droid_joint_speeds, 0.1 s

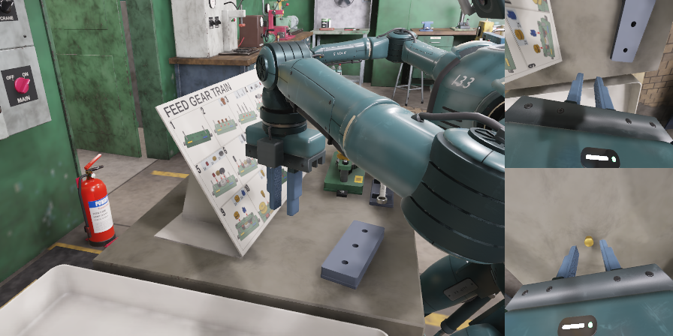R joints 110 61 -113 90 -80 85 26, 485 -379 913, 0 0 -100, 0 100 0, 40. L joints 108 67 -91 117 -76 101 -60, 380 289 987, -1 0 -100, -93 37 0, 22. Torso joints 319. Base. Camera 260 812 1274, 29 -88 -39, -95 -30 -2

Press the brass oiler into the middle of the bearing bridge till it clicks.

[0.27, -0.06, -0.35, 0.00, 0.14, -0.12, -0.02, 0.63, 0.01, 0.00, 0.01, -0.01, 0.01, 0.01, -0.01, 0.80, -0.007, 0.000, 0.000, 0.00]
